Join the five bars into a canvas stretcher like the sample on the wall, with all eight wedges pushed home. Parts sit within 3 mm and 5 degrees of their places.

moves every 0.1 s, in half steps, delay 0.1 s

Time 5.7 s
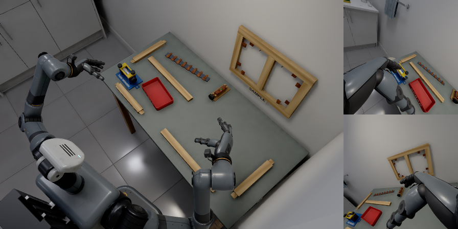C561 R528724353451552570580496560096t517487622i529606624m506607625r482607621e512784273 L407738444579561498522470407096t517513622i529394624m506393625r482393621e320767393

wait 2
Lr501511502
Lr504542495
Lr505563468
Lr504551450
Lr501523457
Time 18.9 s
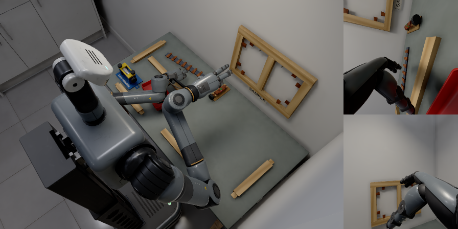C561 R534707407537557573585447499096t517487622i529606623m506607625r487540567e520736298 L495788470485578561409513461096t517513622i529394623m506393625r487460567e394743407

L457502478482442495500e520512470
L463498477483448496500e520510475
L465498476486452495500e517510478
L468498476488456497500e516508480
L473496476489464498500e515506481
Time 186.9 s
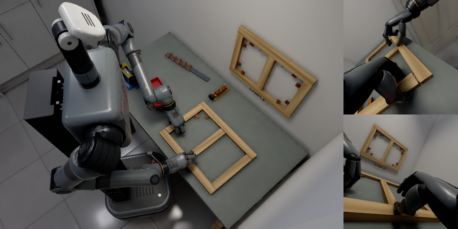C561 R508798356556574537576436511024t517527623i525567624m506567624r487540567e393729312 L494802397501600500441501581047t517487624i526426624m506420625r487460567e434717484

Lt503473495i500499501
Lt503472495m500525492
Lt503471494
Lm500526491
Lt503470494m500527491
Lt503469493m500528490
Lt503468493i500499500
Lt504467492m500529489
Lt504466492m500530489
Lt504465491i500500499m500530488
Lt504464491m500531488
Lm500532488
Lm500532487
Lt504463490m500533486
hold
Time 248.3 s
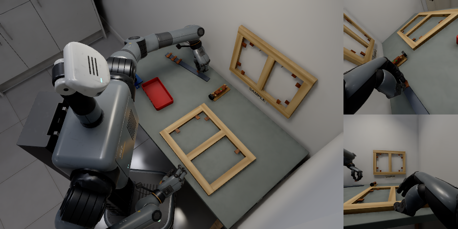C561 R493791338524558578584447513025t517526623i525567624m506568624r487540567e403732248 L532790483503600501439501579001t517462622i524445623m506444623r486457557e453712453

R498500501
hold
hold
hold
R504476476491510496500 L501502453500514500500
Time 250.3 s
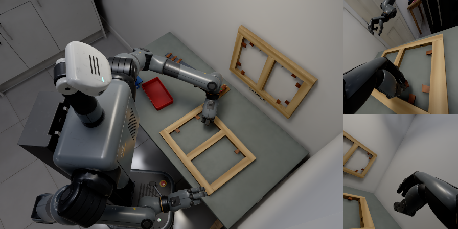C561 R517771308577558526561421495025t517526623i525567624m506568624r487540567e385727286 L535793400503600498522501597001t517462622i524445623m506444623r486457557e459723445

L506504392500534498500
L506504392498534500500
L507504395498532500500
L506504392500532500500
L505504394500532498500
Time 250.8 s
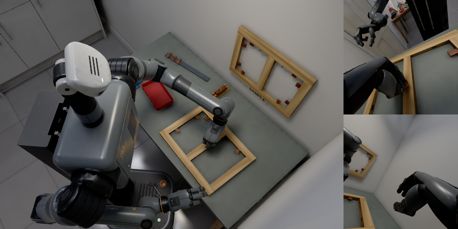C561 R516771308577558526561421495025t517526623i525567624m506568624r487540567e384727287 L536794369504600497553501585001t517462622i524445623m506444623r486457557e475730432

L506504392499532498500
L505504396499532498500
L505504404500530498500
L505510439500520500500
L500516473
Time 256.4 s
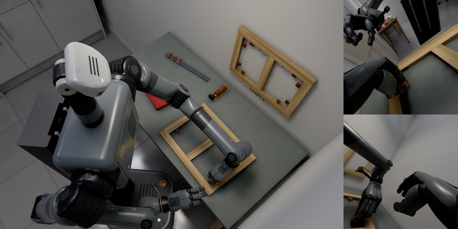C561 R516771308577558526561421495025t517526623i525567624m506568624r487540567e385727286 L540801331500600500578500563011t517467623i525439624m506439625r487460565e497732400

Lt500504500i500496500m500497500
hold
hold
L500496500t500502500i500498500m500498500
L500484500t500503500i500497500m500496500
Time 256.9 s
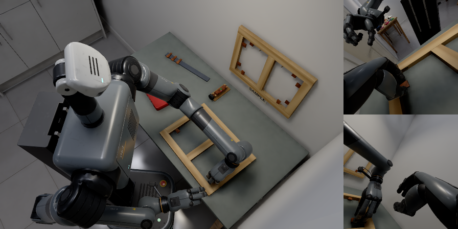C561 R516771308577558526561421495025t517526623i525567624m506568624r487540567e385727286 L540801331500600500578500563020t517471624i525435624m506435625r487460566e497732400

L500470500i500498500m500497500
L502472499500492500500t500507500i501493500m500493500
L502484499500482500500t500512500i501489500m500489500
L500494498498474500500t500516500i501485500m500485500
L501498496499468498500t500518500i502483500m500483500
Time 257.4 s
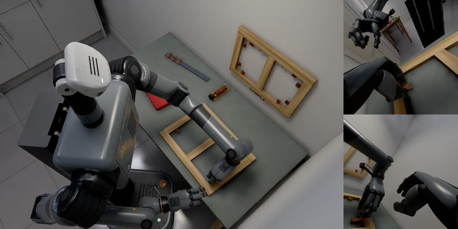C561 R516771308577558526561421495025t517526623i525567624m506568624r487540567e385727286 L540795331500600500573500568035t517479624i526427624m506427625r487460566e496732403

L501500496499466498500t500517500i502484500m500484500
L500500498498466500500
L500502498498466500500
L501502496499466498500
L501500496499466498500m500499500
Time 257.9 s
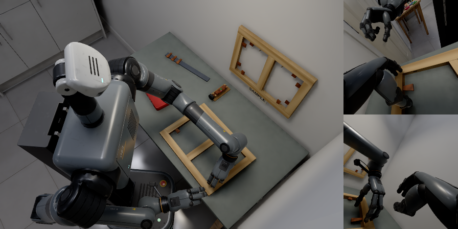C561 R516771308577558526561421495025t517526623i525567624m506568624r487540567e385727286 L541795330501600498548502588078t517501624i528406625m506406625r487460566e489736408

L501500496499466498500
L501502496498468500500
L501502496498468500500
L503502497499466498500
L501500496499466498500
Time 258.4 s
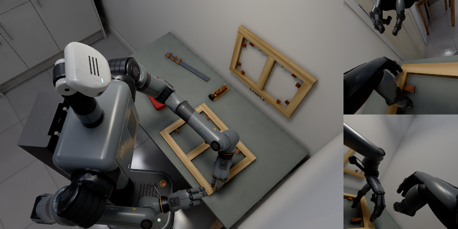C561 R516771308577558526561421495025t517526623i525567624m506568624r487540567e385727286 L541795329502600496518503598079t517501624i528406625m506406625r487460566e480739411

L501500496498468500500
L501500496498468500500
L501502496498466500500
L501502496498466500500
L501500496498466500500
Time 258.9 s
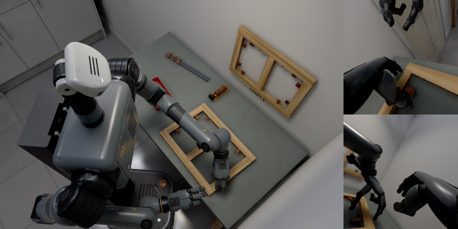C561 R516771308577558526561421495025t517526623i525567624m506568624r487540567e385727286 L542795329503600495485505599079t517501624i528406625m506406625r487460566e470743411

L501500496499466498500
L501500496499468498500
L501500496498468500500e458514471
L503500497498466500500
L501500496498468500500
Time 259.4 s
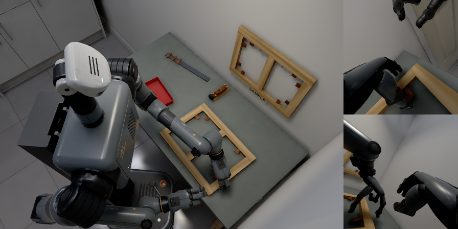C561 R516771308577558526561421495025t517526623i525567624m506568624r487540567e385727286 L543795328505600494455508589079t517501624i528406625m506406625r487460566e459747406

L500500498500480500500
L500500500500494500500
L500502500
hold
hold
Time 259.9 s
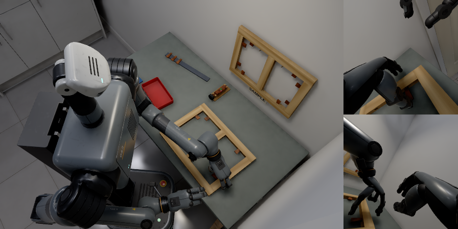C561 R516771308577558526561421495025t517526623i525567624m506568624r487540567e385727286 L543795328505600493441508581079t517501624i528406625m506406625r487460566e454748402

hold
hold
L504506501502500500500
L507514504
L505520503502502500500
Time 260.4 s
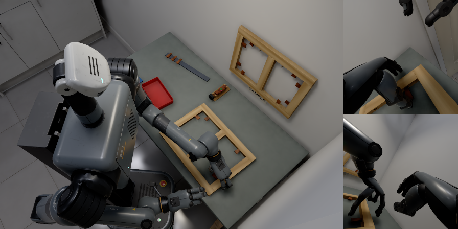C561 R516771308577558526561421495025t517526623i525567624m506568624r487540567e385727286 L543796328505600494442508581079t517501624i528406625m506406625r487460566e454748402

L501520502
L500520500
L500520500t500498500i500504500m500503500
L500514500t500492500i499509500m500508500
L500508500t500489500i499513500m500512500
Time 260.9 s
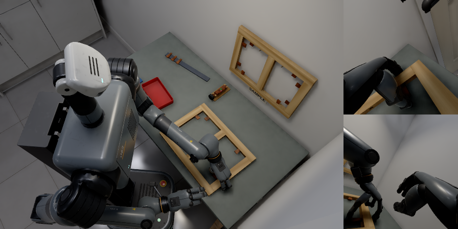C561 R516771308577558526561421495025t517526623i525567624m506568624r487540567e385727286 L544802328505600495442507581075t517500624i528409625m506407625r487460566e456748401

Lt500489500i499513500m500512500
Lt500501500i500499500m500512500
L500502498t500494500i500501500m500501499
L501502494t501481499i500507499m500504498r500500497
L501502494t502466495i499516498m500510497
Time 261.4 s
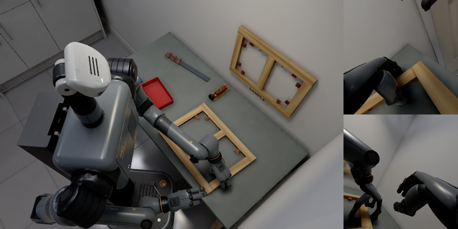C561 R516771308577558526561421495025t517526623i525567624m506568624r487540567e385727286 L544802328505600495442507581057t516493624i527418625m506420624r487460566e456748401

L501502494t503465493i499515498m500513496r500500497
L501502494t503462490i498521496m500520495r500500497
Lr500500497
Li498521496m500520495r500500497
Lt504462490m500519495r500500497
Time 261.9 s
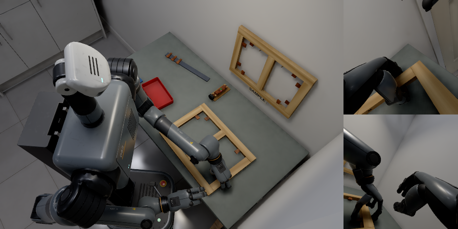C561 R516771308577558526561421495025t517526623i525567624m506568624r487540567e385727286 L544802327505600495442507581050t516489624i526422624m506421624r487460561e456748400

Lt504464492i499518497m500517496
L500500500500500498500t503466493i499517497m500516496r500499498
Lt503469494i499516498m500514497
Lt503472495i499514498m500513497r500499499
Lt502479497i499511499m500510498
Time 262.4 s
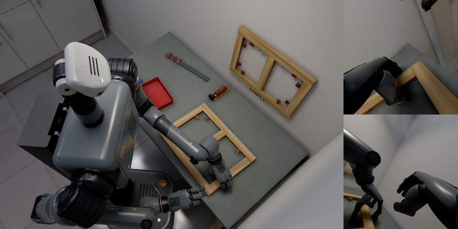C561 R516771308577558526561421495025t517526623i525567624m506568624r487540567e385727286 L544802327506600495442507581051t516489624i526422625m506421624r487459558e456748400

Lt501493500i500504500m500504500
Lt500501500i500499500m500499500
Lt500501500i500499500m500499500r500501501
Lt500501500i500498500m500498500
Lt500502500i500498500m500498500
Lt500505500i501494500m500494500r500500501
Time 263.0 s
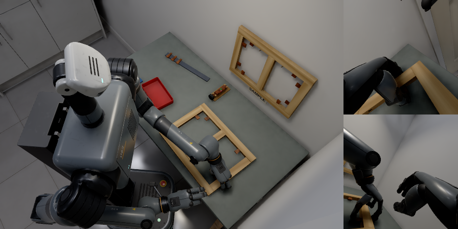C561 R516771308577558526561421495025t517526623i525567624m506568624r487540567e384727286 L544802327506600495442507581056t516492624i527419625m506419625r487459558e456748400

Lt500505500i501494500m500494500r500500504
Lt501504500r500501506
Lt501501500r500501506
L502496500t501501500i500498500m500498500r500500504
L502468500
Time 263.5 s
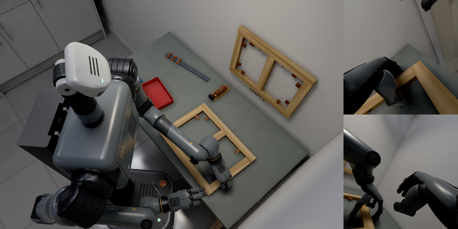C561 R516771308577558526561421495025t517526623i525567624m506568624r487540567e384727286 L544802327506600496442507581067t517496624i527413625m506413625r487460565e456748400

L500442502500498500500t500498500i500502500m500503500r500500502
L495448519500490502500t500491500i499509500m500509500r500500501
L491468537500480502500t500488500i499511500m500512500
L485484552500472502500t500489500i499511500m500512500
L485494562498466501500t500490500i499512500m500512500
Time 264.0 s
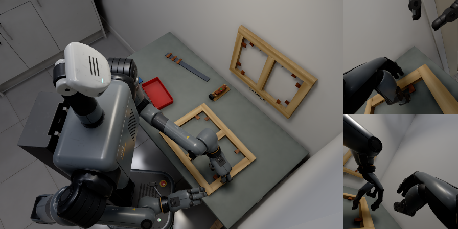C561 R516771308577558526561421495025t517526623i525567624m506568624r487540567e385727286 L543791333505600495434507575049t517488624i526422625m506422625r487460567e452748402

L484500566500464502500t500490500i499506500m500505500e442494517
L484500566500466500500t500491500i499506500m500505500e450490521
L484500566500466500500t500493499i500506499m500506499r500500499
L486500565500466502500t499500500i500502500m500502500r500499500
L486500565500466502500t500498499i500502499m500502499r500499500
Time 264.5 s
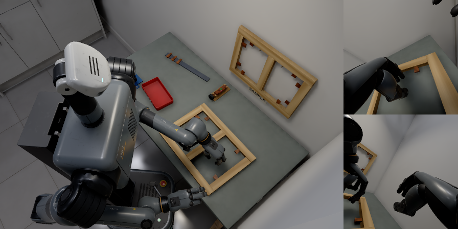C561 R516771308577558526561421495025t517526623i525567624m506568624r487540567e385727286 L539791352505600495413507548024t517475623i525434625m506434624r487460566e436746405

L484500566500466502500t500499500i500499500m500499500r500500501e455488499
L484502566500464502500m500499500e460486511
L486500567500464502500
L486500567500466502500e464488495
L483500568502466500500e469486507
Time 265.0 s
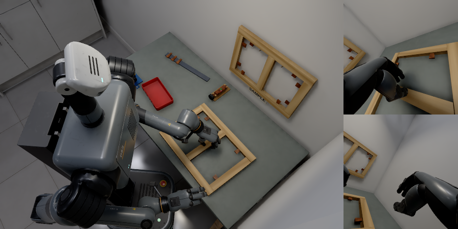C561 R516771308577558526561421495025t517526623i525567624m506568624r487540567e385727286 L534791370505600495402505517024t517474623i525433624m506433624r487460567e424743405

L484500566502464500500e470488503
L486500567500464502500e475488502
L486500567500466502500e479488509
L486500567500466502500e480492499
L486500567500466502500e482494491
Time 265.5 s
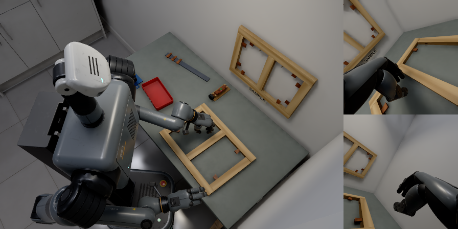C561 R516771308577558526561421495025t517526623i525567624m506568624r487540567e385727287 L530791389504600496401504483024t517474623i525433624m506433624r487460567e416739406

L486500567502466500500e486490507
L484500566502464500500e489492503
L486500567500464502500e490496491
L485500568500466502500e494496507
L486500567501466502500e497496514
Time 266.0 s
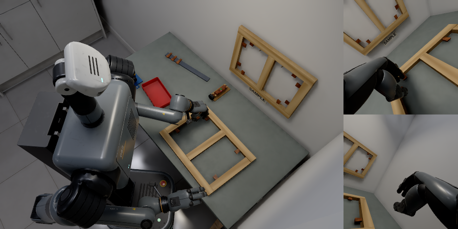C561 R516771308577558526561421495025t517526623i525567624m506568624r487540567e385727287 L526791408504600496413502451024t517474623i525433624m506433624r487460567e412737405

L485500568501464502500e499500498
L486500567500464500500e500502490
L484500564500466500500e502502500
L484498566501466502500e505500514
L485498568501466502500e510502511
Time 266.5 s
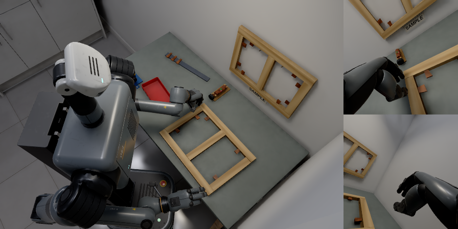C561 R516771307577558526561421495025t517526623i525567624m506568624r487540567e385727286 L521791427504600497433500425024t517474623i525433624m506433624r487460567e412737406

L487500569501466502500e513506499
Re501502496 L486500567500466500500e516510494
L486498565500466500500e518512494
L484500566501464502500e521510507
L486498567501464502500e523506516
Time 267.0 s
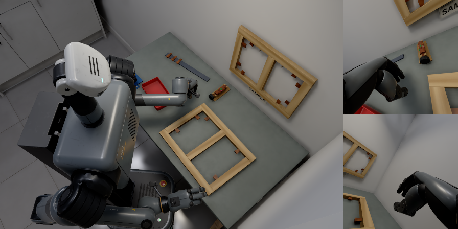C561 R516771307577558526561421495025t517526623i525567624m506568624r487540567e385727286 L517792445504600497462499408024t517474623i525433624m506433624r487460567e416739407

L485498570502466500500e524508512
L487500569500466500500e527510507
L486498567500466502500
L486498567501466502500
L486500567502466500500
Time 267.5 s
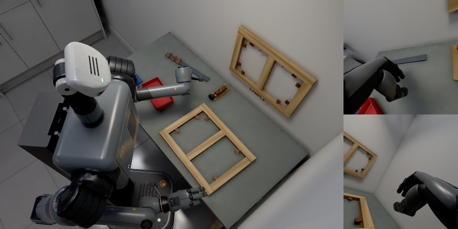C561 R516771308577558526561421495025t517526623i525567624m506568624r487540567e385727286 L513792464503600497494498400024t517474623i525433624m506433624r487460567e423741410

L486498567502466500500
L485498568501464502500
L485498568500464502500e541502525
L486498567500466500500e540498528
L484498566502466500500
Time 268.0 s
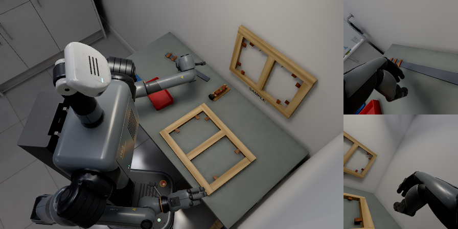C561 R516771308577558526561421495025t517526623i525567624m506568624r487540567e385727286 L509792483503600498528497404024t517474623i525433624m506433624r487460567e434743414

L483498568501464502500
L485498568501464502500
L485498568502466500500
L485498568502466500500
L484500564502468500500
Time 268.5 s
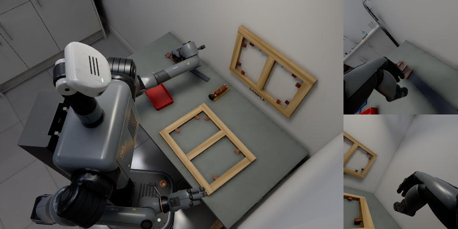C561 R516771308577558526561421495025t517526623i525567624m506568624r487540567e385727286 L504792502503600499558497419024t517474623i525433624m506433624r487460567e447742422

L486504556500472500500
L492514533500482500500
L497520512
L498514501
L500504498502500500500
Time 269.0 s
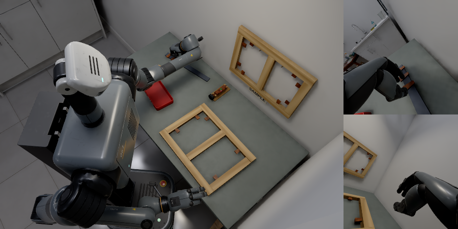C561 R516771308577558526561421495025t517526623i525567624m506568624r487540567e385727286 L502795512503600499571497430024t517474623i525433624m506433624r487460567e457738428

L500500498
hold
hold
L496508499
L494516499498500500500
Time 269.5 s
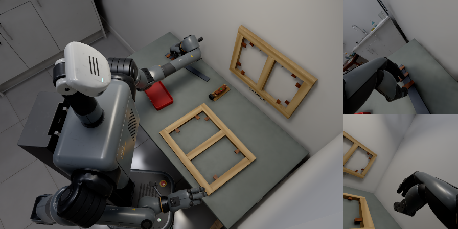C561 R516771308577558526561421495025t517526623i525567624m506568624r487540567e385727286 L502796512503600499571498430024t517474623i525433624m506433624r487460567e458738428

L494520499
L498518500
L500516498
L500514500
L498514500
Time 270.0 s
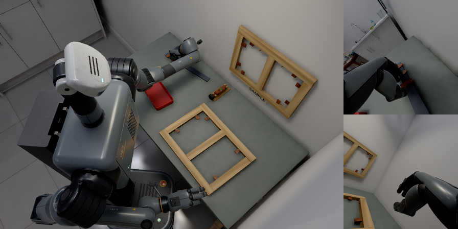C561 R516771308577558526561421495025t517526623i525567624m506568624r487540567e385727286 L501801511503600498572497430024t517474623i525433624m506433624r487460567e458738428

L500512500
L500508500
hold
hold
L500502500
L500504500
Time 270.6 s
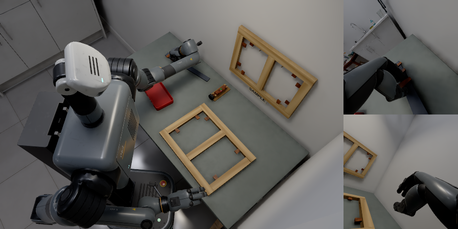C561 R516771308577558526561421495025t517526623i525567624m506568624r487540567e385727286 L501803512503600498571497430024t517474623i525433624m506433624r487460567e459738428

L500504500
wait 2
L500500500i500499500
L500498500t500498500i500501500m500502500
Lt500496500i500504500m500504500
Lm500505500
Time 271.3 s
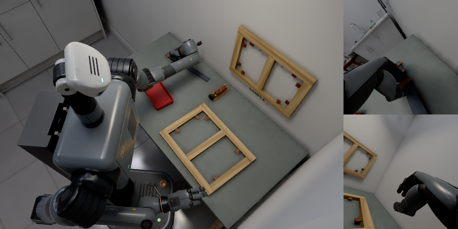C561 R516771308577558526561421495025t517526623i525567624m506568624r487540567e385727286 L501803512503600498571497430023t517473623i525433624m506434624r487460567e459738428

Lt500496500i500504500m500505500
Lt500497500i500504500m500505500
Lt500497500i500504500m500505500
Lt500497500i500504500m500505500
Lt500501500i500504500m500499500
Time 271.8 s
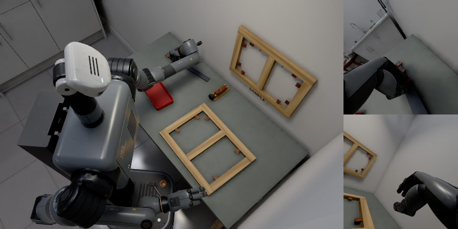C561 R516771308577558526561421495025t517526623i525567624m506568624r487540567e385727286 L501803512503600498571497430011t517468623i525440625m506441625r487460567e459738428

Lm500499500
Lt500496499i500501499m500502499r500500499
Lt501492498i500501499m500505498r500500497
hold
Lm500503499r500500497
